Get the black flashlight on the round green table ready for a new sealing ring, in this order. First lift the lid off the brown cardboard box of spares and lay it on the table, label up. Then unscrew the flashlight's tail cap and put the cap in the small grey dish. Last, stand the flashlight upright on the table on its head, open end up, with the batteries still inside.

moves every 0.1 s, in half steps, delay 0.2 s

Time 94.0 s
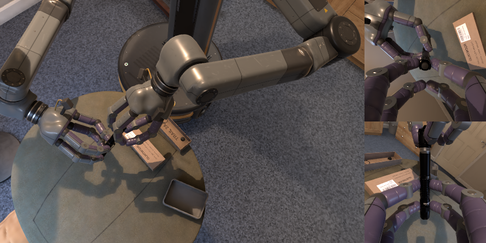C566 R465697312585537463484452414011t523485675i522515675m478516675r478482675e434665441 L481676315450579465582557511016t522517676i522482676m478494672r478511673e613643371

L496498499486522490500t500503499i500496499m500496500r500504500
L490494501468552479500t500505499i500495499m500492500r500506500e501452483
L484490503451576468500t500505499i500495500m500487501r500509501e501438478
L482490508446584463500t500504500m500487502r500509502e497438478
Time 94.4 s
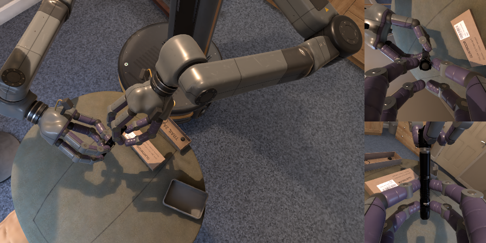C566 R465697312585537463484452414011t523485675i522515675m478516675r478482675e434665441 L480675315450580466585553501021t522520676i522480676m478491673r478513673e613641370

L483492512446586463500r500507502e494442481
Rt499525488i501465481m501462478r501535482 L486496515446586463500m500495501e496450487
L489498516446586465500m500497501r500503501e495460491
L489502518448584465500e496474493
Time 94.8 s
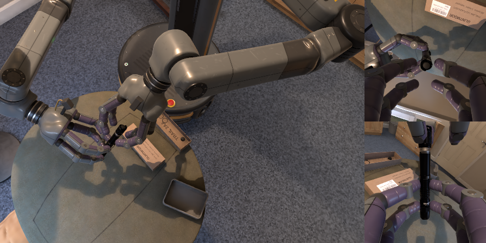C566 R465697312585537463484452414011t523485675i522515675m478516675r478482675e434665441 L476673317450580466568511428031t522525676i522475676m478477675r478523675e612624364

L494504519449582466500e499488498
L497504518449582466500e503504503
L502510518451580466500e501516504
L503506516451576468500e504526507
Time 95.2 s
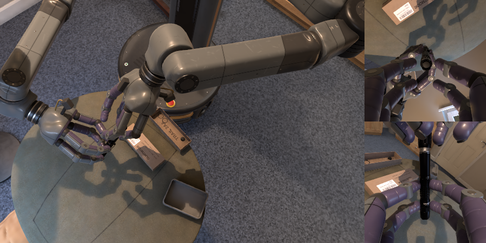C566 R465697312585537463484452414011t522485675i522515675m478516675r478482675e434666441 L474674320450579466517470406031t522525676i522475676m478475676r478525676e612620364

L507508515452574470500e508526512
L509512514452576470500e511528515
L510512511451576468500e509528514
L513510506453574467500
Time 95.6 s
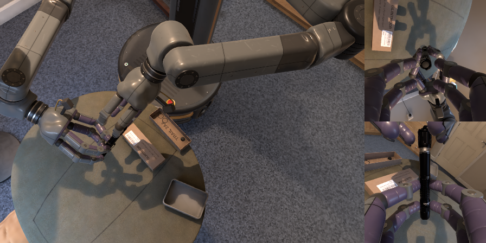C566 R465697312585537463484452414011t522485675i522515675m478516675r478482675e434665441 L475676324450579466454442432031t522525676i522475676m478475676r478525676e613625365

L514508504454572469500
L515510501454572469500
L514508497454572469500
L513506496455572471500
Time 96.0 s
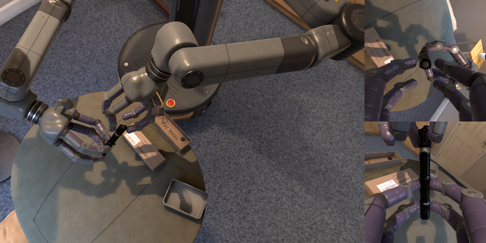C566 R465697312585537463484452414011t522485675i522515675m478516675r478482675e434665441 L478678325450579466417445493031t522525676i522475676m478475676r478525676e615631369

L513506494455570471500
L514504491454570469500
L513502489454572469500
L510500486454572469500
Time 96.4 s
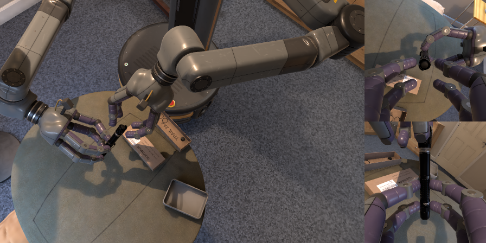C566 R465697312585537463484452414011t522485675i522515675m478516675r478482675e434665441 L481680324449579466421473555031t522525676i522475676m478475676r478525676e617635373

L508498485454572469500e504486499
L506496485454572469500e503482497
L503496484454572469500
L501492483453574467500
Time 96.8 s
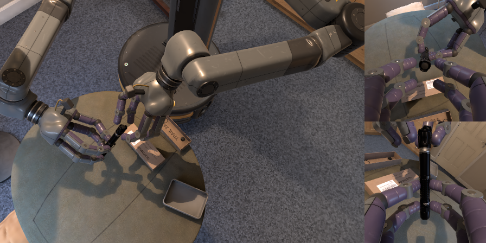C566 R465697312585537463484452414011t522485675i522515675m478516675r478482675e434665441 L483680321450579466462515591031t522525676i522475676m478475676r478525676e618634374

L499490484451576468500
L496490487452576470500
L494490487451576468500
L491490491453574467500
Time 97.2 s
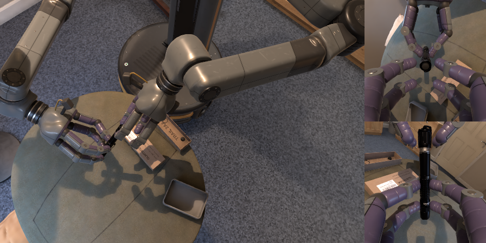C566 R465697312585537463484452414011t522485675i522515675m478516675r478482675e434666441 L484678318450579466523550584031t522525676i522475676m478475676r478525676e618630372

L492492494470548478500
hold
L501498502498502501500
hold
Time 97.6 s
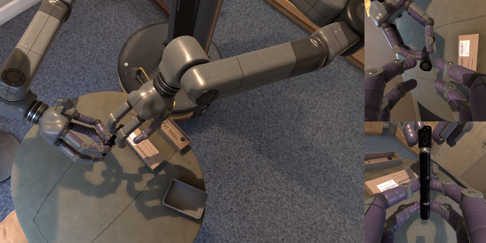C566 R465697312585537463484452414011t522485675i522515675m478516675r478482675e434666441 L482677316450580466568560542031t522525676i522475676m478475676r478525676e616626369

L500500500
hold
Lt500497500i500503500m500503500r500497500
Lt500495500i500505500m500504500r500495500
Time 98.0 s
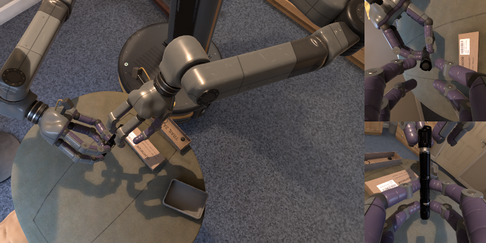C566 R465697312585537463484452414011t522485675i522515675m478516675r478482675e434666441 L482677316450579466568561541031t522525676i522475676m478475676r478525676e617627370

Lm500504500r500495500
Lt500495500i500505500m500504500r500495500
Lt500495500i500505500m500504500r500495500
Lm500504500r500496500
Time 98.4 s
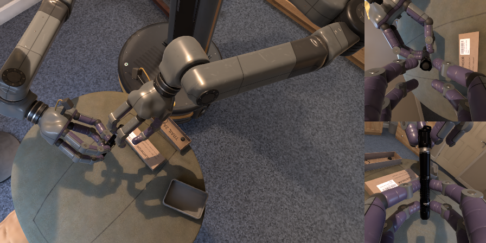C566 R465697312585537463484452414011t522485675i522515675m478516675r478482675e434666441 L482677316450579466568561541023t522521676i522479676m478479676r478521676e617627370

Lt500497498i500505498m500504498r500495498
Lt500489495i500517493m500515494r500485493
L501500502500498500500t500482492i500526488m500523490r500477489
L503502503508486506500t500483493i500524489m500518492r500482491
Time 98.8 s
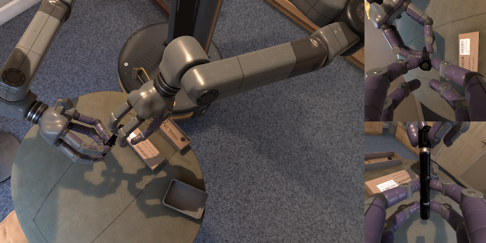C566 R465697312585537463484452414011t522485675i522515675m478516675r478482675e434665441 L482677316450579466568561541018t522518676i522481676m478483675r478516676e617627370

L504502505519472513500r500487494
L506504506530452522500t500485494i500522491m500511496r500489496e505508509
L508508510543434528500t500486494i500520491m500509496r500490496
L507508515548426530500t500487495i500519492m500508497r500491497
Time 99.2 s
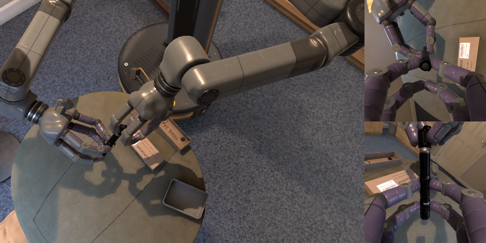C566 R465697312585537463484452414011t522485675i522515675m478516675r478482675e434666441 L483677316450579466560561553014t522517675i522483675m478492671r478507671e617628370

L504508518549424532500i500518493m500507497r500493497
L502506518547424533500t500489496i500517494m500506498r500494498
L499504517546426531500i500516494m500505498r500495498
L496504518546428531500t500490496i500515494m500504498r500496498e501506502
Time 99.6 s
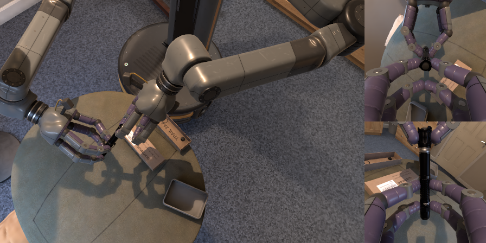C566 R465697312585537463484452414011t522485675i522515675m478516675r478482675e434665441 L484679319450579466507543590015t522517675i522483675m478492672r478507672e618631373

L493502517546428531500t500491496i500514494m500503498r500497498
L490500516546428531500t500491497i500513495m500503499r500498499
L488496515546428531500t500492497m500502499
L487496513546428531500t500491497m500503499r500497499
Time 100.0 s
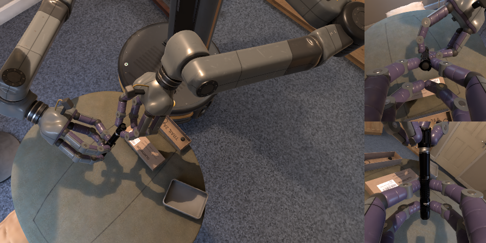C566 R465697312585537463484451414011t522485675i522515675m478516675r478482675e434666441 L483680322450579466449505586015t522517676i522483676m478491672r478507672e618634373

L487494511546428531500
L486492509546428531500
L485492505546428531500m500502499r500498499e491482484
L484490503546426531500t500492497i500512496e490478482
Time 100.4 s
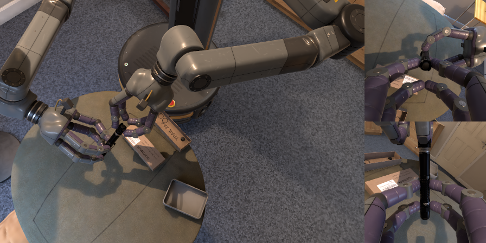C566 R465697312585537463484451414011t522485675i522515675m478516675r478482675e434666441 L480679325450580466416464540015t522517676i522483676m478491673r478507672e617634371

L485488501547426533500e489478485
L486488496547428533500i500511496m500501499r500499499
L489488493549426532500r500499500
L492486490549424532500
